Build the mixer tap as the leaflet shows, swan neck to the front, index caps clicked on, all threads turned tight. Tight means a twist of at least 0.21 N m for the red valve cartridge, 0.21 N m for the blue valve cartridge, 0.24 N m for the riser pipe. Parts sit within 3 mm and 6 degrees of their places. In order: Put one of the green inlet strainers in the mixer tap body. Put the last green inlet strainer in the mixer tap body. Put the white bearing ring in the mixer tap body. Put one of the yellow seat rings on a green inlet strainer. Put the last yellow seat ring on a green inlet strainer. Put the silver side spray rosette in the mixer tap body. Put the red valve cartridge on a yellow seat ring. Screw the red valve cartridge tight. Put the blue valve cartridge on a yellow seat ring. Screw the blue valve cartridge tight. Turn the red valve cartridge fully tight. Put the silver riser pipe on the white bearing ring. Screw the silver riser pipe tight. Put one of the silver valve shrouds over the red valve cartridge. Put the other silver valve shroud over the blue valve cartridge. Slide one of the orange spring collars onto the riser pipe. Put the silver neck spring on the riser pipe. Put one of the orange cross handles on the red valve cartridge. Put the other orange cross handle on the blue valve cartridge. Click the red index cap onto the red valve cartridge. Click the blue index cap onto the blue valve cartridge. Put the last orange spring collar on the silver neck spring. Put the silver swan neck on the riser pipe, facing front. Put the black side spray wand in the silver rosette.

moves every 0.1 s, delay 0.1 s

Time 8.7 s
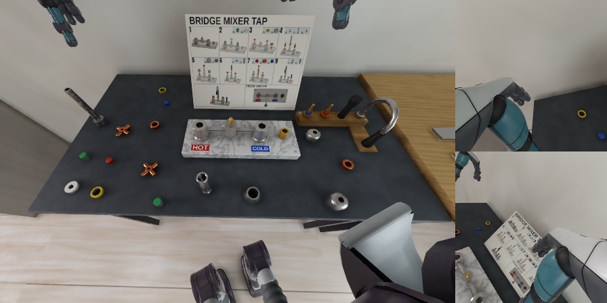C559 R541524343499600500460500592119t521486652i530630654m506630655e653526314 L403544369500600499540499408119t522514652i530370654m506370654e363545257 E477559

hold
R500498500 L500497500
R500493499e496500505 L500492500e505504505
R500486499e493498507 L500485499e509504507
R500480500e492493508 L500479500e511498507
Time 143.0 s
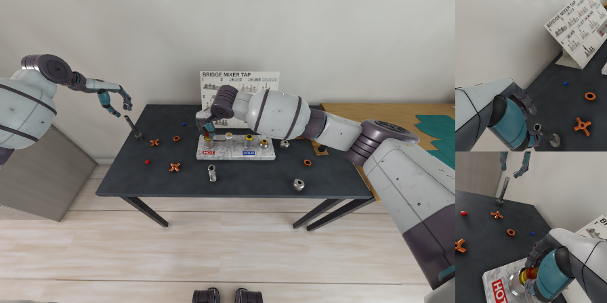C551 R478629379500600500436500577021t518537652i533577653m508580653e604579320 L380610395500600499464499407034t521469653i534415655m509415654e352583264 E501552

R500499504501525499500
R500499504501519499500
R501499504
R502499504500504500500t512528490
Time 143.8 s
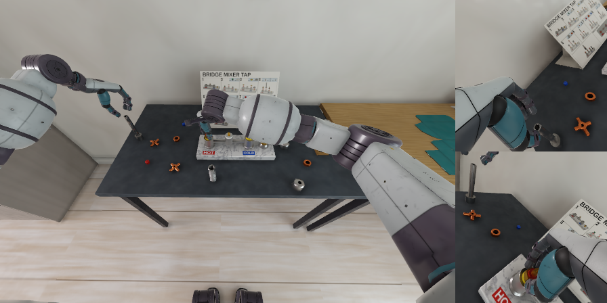C551 R478629379500600500463500593021t517538652i533576653m509582653e599583320 L380610395500600499464499407034t521469653i534415655m509415654e353583264 E501552

R502499504500523500500e483505504
R503499504500526500500t514528490e479507505
R503499504500520499500
R503499503501511499500
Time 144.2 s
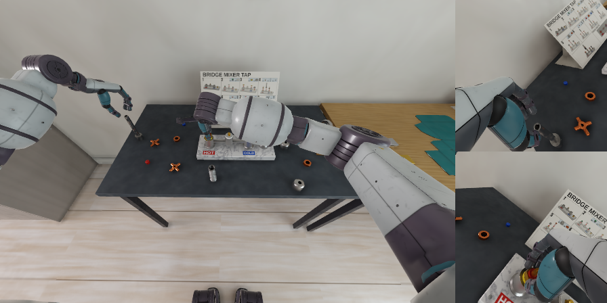C551 R478629379499600500489500599021t517538652i534575653m509583653e593585321 L380610395500600499464499407034t521469653i534415655m509415654e353583264 E501552

Rt516528489i498495498m499486494
hold
R504499504
R504499504500509499500
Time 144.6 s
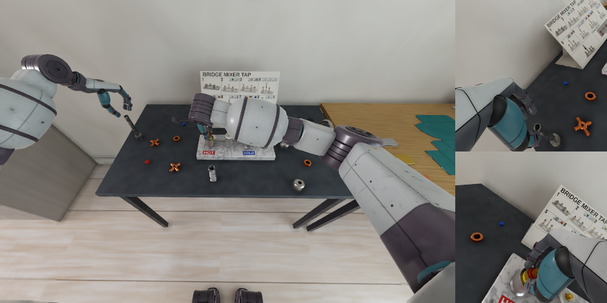C551 R477629379500600500496500600021t517538652i534575653m508584653e591586322 L380610395500600499464499407034t521469653i534415655m509415654e353583264 E501552

R504499504500518500500
R504499504500525500500t517528490i497494498m500485495
R504499504500527499500e474505504
R504499504500521499500
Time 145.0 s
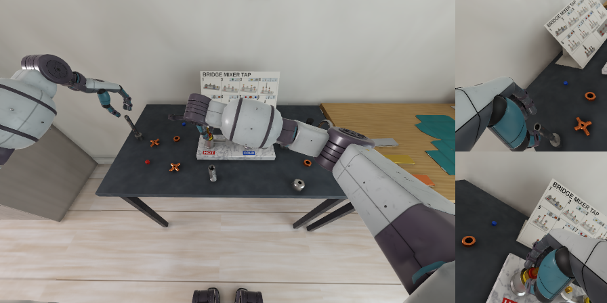C551 R477629379499600500514500599020t517539651i535575653m508584653e586588322 L380610395500600499464499407034t521469653i534415655m509415654e353583264 E501552

Rt507525491i497490497m500481493
R506499501500505499500t498520493m499482493
hold
Rt496520493i499491498m499484494
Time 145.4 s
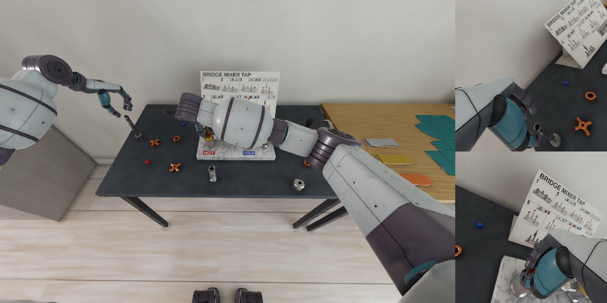C551 R477629379499600500531500595013t534545651i533574653m509581653e581589323 L380611395500600499464499407034t521469653i534415655m509415654e353583264 E501552

R505500500t498510497i499496499m500493498
R505500500500501499500t500501500i500501500m501501500
Rt500500499m501501500
Rt500500499i500501499m501502499
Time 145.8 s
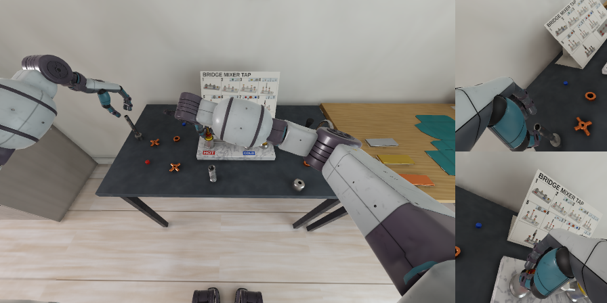C551 R478628380499600500532500595014t534543651i533575653m508580654e580589323 L380610395500600499464499407034t521469653i534415655m509415654e353583264 E501552

Ri500501500m500502500
Rt498500500i500501500m500503500
Rt496495500i500506500m500506500
Rt489486502i500513501m500509501
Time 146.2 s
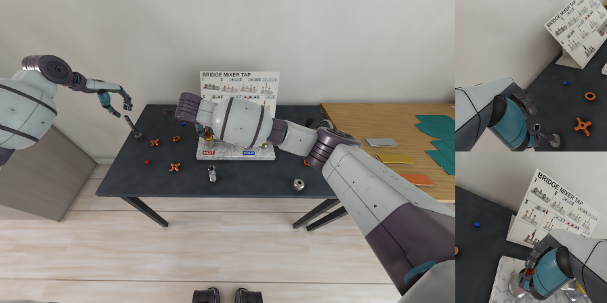C551 R478629380500600500533500595019t536541651i533577653m509583653e580589323 L380610395500600499464499407034t521469653i534415655m509415654e353583264 E501552

Rt487483502
Rt486486501m500504501
Rt494495500m500500501
Rt498501500m500499500
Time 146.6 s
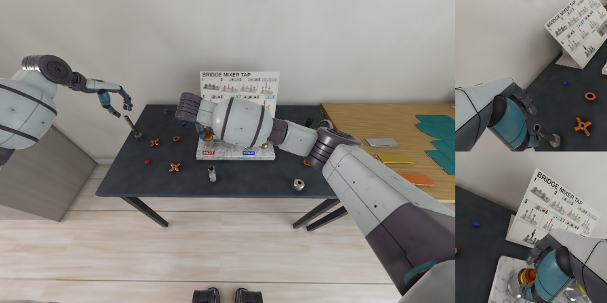C551 R478629380500600500533500594045t523525653i533589654m509591654e580589323 L380610395500600499464499407034t521469653i534415655m509415654e352583264 E501552

R500497500
R500493500
R500484500
R500474500
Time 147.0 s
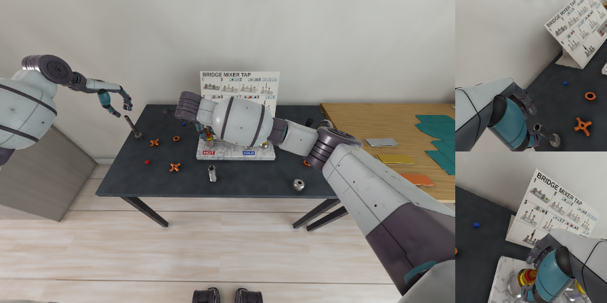C551 R478628380500600500533500594044t521525653i533590654m509590654e580588323 L380610395500600499464499407034t521469653i534415655m509415654e353583264 E501552

R503463501500499500500e502482508
R507457502500498500500t500499500i501501500m500501500e506477509
R521466505500495500500e522480503
R539486510499490500500e543489492
